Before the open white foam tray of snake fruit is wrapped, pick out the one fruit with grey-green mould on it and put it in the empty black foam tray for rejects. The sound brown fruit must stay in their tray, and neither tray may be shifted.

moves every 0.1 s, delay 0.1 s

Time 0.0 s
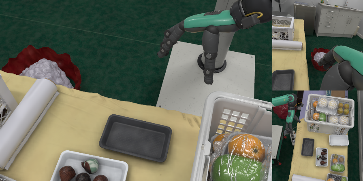C555 R528634362476593472425501567119t521486652i530630654m506630655

hold
Ri499500500m500498500
Ri497500500m500476498
Ri494500500m501446482
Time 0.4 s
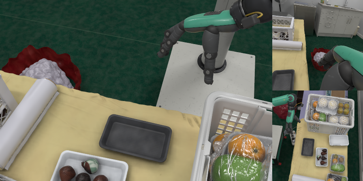C555 R528634362476593472425501567119t521486652i530630654m506630654

Ri493500499m502435454
Rm502454449
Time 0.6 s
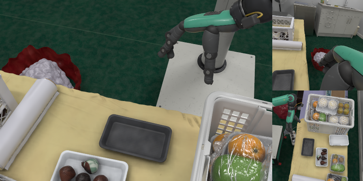C555 R528634362476593472425501567114t521486652i528629653m506613653

Rm502481465
hold
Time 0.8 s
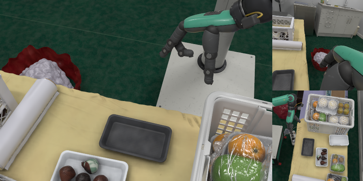C555 R528634362476593472425501567089t521486652i523627654m507564621

Rm500499493
Ri499499500m500500495
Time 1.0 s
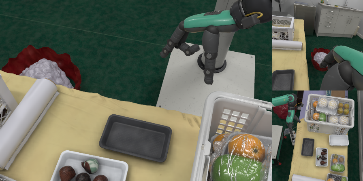C555 R528634362476593472425501567083t521486652i522626654m508554598

R493500503499497500500t500506501i500494500
R482500508496494501500t500511501i500489500
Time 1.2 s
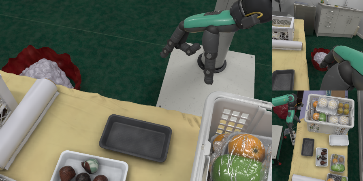C555 R528634362476593472425501567083t521486652i522625654m508554596

R473503507494491502500t500513501i500490500
R469508502494490502500t500513500i500490499
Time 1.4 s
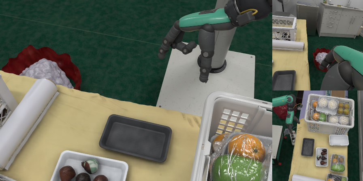C555 R525635364477592469423502563073t522493653i522617655m508554593

R468511497494489502500t500512500i500489500
R469512494493489503500t500512500i500489500
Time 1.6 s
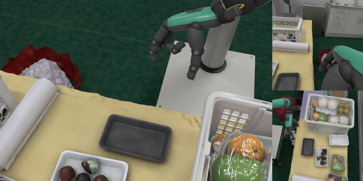C555 R518636364479591463418504557061t522501653i522611655m508554593

R470513491493490503500t500512500i500487500
R471514490493490503500t500511500i500495500
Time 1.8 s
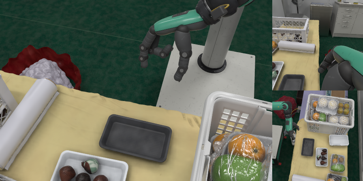C555 R511639362482589457413506549050t522509653i522603655m508554593

R471515488493489503500t500509500i500495500
R471515488493489503500t500502500i500495500m500500499
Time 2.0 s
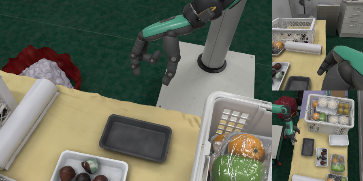C555 R505642360484586452409507542039t522516653i522597655m508554593

R472515486494490502500t501514498i502481497m500500496
R473515485494490502500t500502500i500499500m500500499
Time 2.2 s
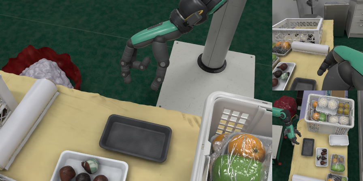C555 R499645357487584447406507533034t522520653i522595655m508554593

R474515484493489503500m500500501
R475516483493489503500
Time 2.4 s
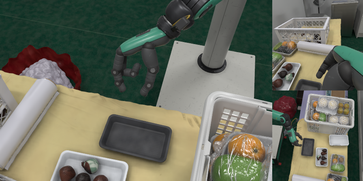C555 R493649353491581442404508525023t522527652i523585653m508554591

R474515482493490502500
R475515482493490502500
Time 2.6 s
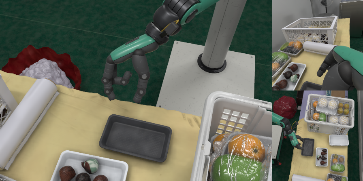C555 R488652349495578438402507516031t522523653i522593655m508554592

R476515481493490502500
R476515479494490502500
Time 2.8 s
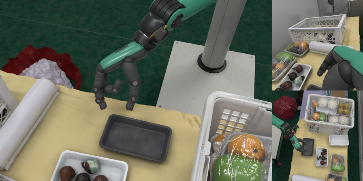C555 R482656345500575434401507508031t522522653i522593655m508554593

R476515478494489502500
R477515478493489502500
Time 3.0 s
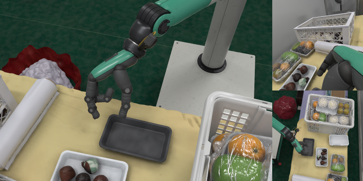C555 R479658341503573431400506502031t522522653i522593655m508554593

R478515478493490502500
R479515477494490502500
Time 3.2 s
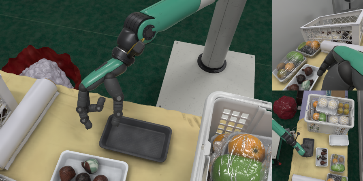C555 R474662336508569429400505493031t522522653i522593655m508554593

R481513477495491502500
R483511479496494502500
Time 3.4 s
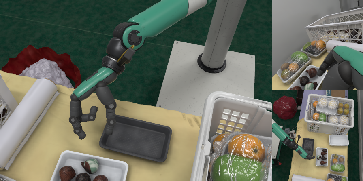C555 R468666330514565426402502483031t522522653i522593655m508554593

R489508486498497501500
R495503494
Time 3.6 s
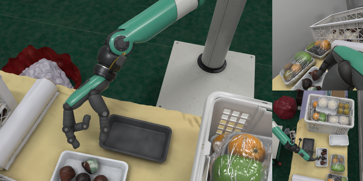C555 R465668326517563425402501479031t522522653i522593655m508554593

hold
hold
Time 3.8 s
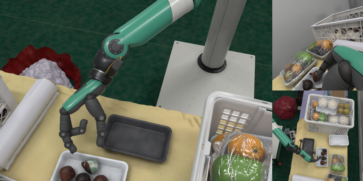C555 R463669324518563424403500477031t522522653i522593655m508554593

R501501498t500501500i500499500
R503506491
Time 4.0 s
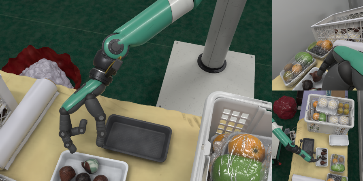C555 R463669324518563424403500477031t522522653i522593655m508554593

R504512485t500505500i500496500m500500499
R503517484t500502500i500498500m500500501
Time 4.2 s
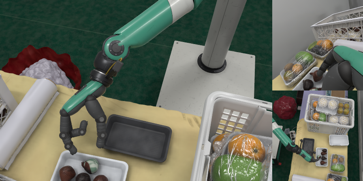C555 R464670322518563424403500477031t522523653i522593655m508554593

R503520486t500502500i500498500m500500501
R502519492t500505499i501494499m500500499
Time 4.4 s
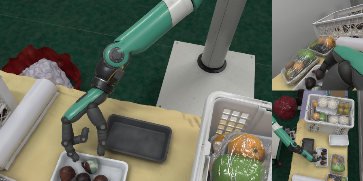C555 R465673319518563424403500477027t522525653i522591655m509554592

R501516496500500500500t500501500i500499500m500501500
R501512498t500504500i500496500m500500499
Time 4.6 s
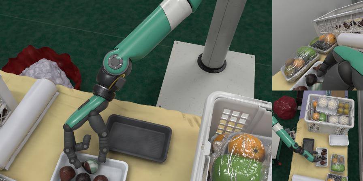C555 R465678316518563424403500477025t522527653i522589654m509554593

R500509498t500499500i500501500m500500501
R500505499i500501500
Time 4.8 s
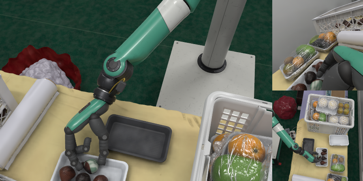C555 R465681316518562424403500477023t522528653i522588655m509554592

hold
Rt499499500
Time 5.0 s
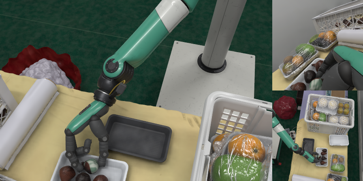C555 R465682316518562424403500477023t522528653i522588654m509554593

Rt499501500i500498500
Rt499503500i500496500
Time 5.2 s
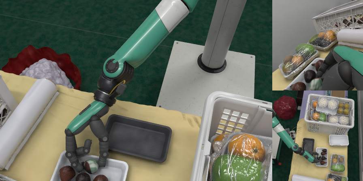C555 R465682316518562424403500477023t523528653i522589655m509554593

Ri500496500
Rt498503500i500496500
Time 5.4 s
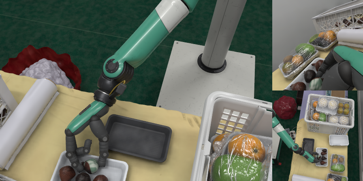C555 R465682316518563424403500477021t523529653i522587655m509554593

R500500500t499499500i500499500
Rt499503499i500497499m500500499
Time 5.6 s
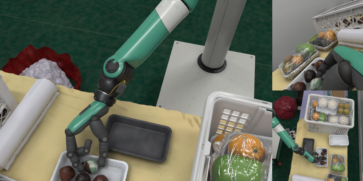C555 R466682316518563424403500477020t523530653i522586655m509554593

Rt499507499i501493499m500499496
Rt499509498i501492498
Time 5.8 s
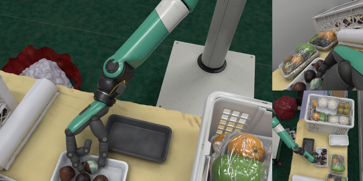C555 R465682316518563424403500477020t523530653i523585655m509554593

Rm500500496
Rt499506499i500495499m500500496
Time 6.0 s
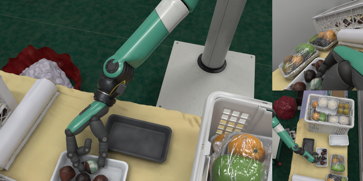C555 R465682316518563424403500477018t523531653i523584654m509554590

R500499500t499503500i500497500m500500496
R500492501m500500496
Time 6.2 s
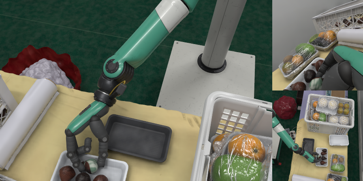C555 R465682316518563424403500477017t523531653i523584654m509554588

R500484502m500501497
R502476503t500504499
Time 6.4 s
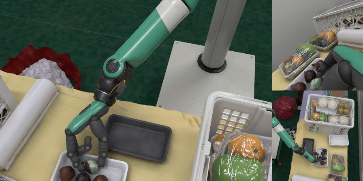C555 R465681316518563424403500477018t522531653i523584655m509554585

R505470503t501505499
R509473505t501506499i501495499
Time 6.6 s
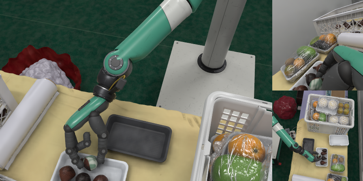C555 R466676316518563424403500477018t522531653i523584655m509555583

R512480507t501506499i501494499
R510488505t501507499i501493499m500500498
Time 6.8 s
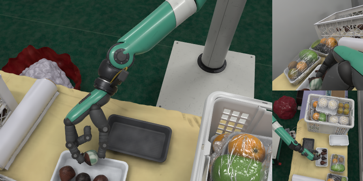C555 R467670317518563424403500477018t522531653i523584655m509555583

Rt501508499i501492499m500501497
Rt501507499i501493499
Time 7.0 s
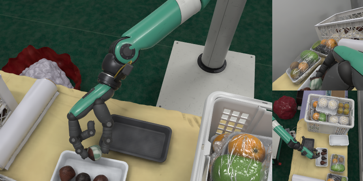C555 R470667319518563424403500477018t522531653i523584655m509555582

R500500500t500504499i500496499
R501500501m500500501
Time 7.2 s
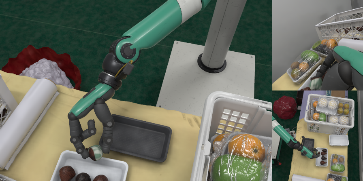C555 R470667319518563424403500477018t522532653i523584655m509556580

R510498507m500499502
R522496514501500500500m500499503
